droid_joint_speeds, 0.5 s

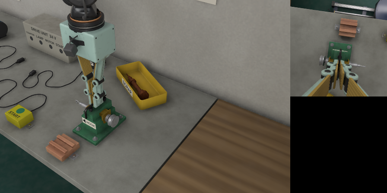R joints -41 44 102 0 33 -48, 619 518 918, 0 0 -100, -100 0 0, 3. Torso joints 164. Camera 1135 33 1482, -45 64 -62, 82 58 1

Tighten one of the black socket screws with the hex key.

[0.00, -0.07, -0.02, 0.00, 0.09, 0.00, 1.00, 0.000]
